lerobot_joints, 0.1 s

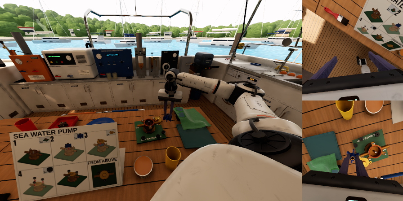R joints 51 81 -47 96 -95 95 75, 400 -498 168, -1 0 -100, 89 46 -1, 23. L joints 116 49 -100 95 -73 98 -134, 469 260 310, 0 0 -100, 0 -100 0, 128. Torso joints 366. Base. Head -46 33. Camera 132 -64 595, 58 -61 -54, -72 -69 0
{"right_j1.pos": 51.1, "right_j2.pos": 81.4, "right_j3.pos": -47.1, "right_j4.pos": 96.5, "right_j5.pos": -94.6, "right_j6.pos": 95.4, "right_j7.pos": 75.3, "right_grip.pos": 18, "left_j1.pos": 115.5, "left_j2.pos": 48.6, "left_j3.pos": -100.0, "left_j4.pos": 95.1, "left_j5.pos": -72.5, "left_j6.pos": 97.8, "left_j7.pos": -133.7, "left_grip.pos": 100, "t1.pos": 365.7, "forward.pos": 0.0, "left.pos": 0.0, "turn_left.pos": 0.0, "pan.pos": -46.1, "tilt.pos": 32.7}

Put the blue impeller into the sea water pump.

{"right_j1.pos": 57.7, "right_j2.pos": 71.0, "right_j3.pos": -49.5, "right_j4.pos": 91.9, "right_j5.pos": -99.9, "right_j6.pos": 100.0, "right_j7.pos": 79.4, "right_grip.pos": 0, "left_j1.pos": 115.5, "left_j2.pos": 48.6, "left_j3.pos": -99.9, "left_j4.pos": 95.0, "left_j5.pos": -72.4, "left_j6.pos": 97.9, "left_j7.pos": -133.8, "left_grip.pos": 100, "t1.pos": 365.3, "forward.pos": 0.0, "left.pos": 0.0, "turn_left.pos": 0.0, "pan.pos": -46.1, "tilt.pos": 32.7}
